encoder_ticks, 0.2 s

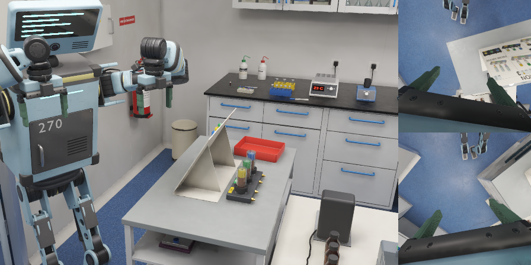R joints 122 38 -73 101 -66 115 -110, 388 -187 432, 0 0 -100, 0 100 0, 110. L joints 115 33 -72 90 -76 115 -118, 450 179 403, 0 0 -100, 0 100 0, 110. Torso joints 506. Base. Camera 1546 -661 840, -67 65 -36, 69 72 1
3434,2483,1217,3192,1301,3357,800,110,3361,2423,1226,3075,1183,3361,709,110,506,0,0,2048

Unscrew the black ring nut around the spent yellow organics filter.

3434,2481,1216,3190,1301,3357,800,110,3361,2424,1227,3075,1183,3360,708,110,506,-16,36,2018
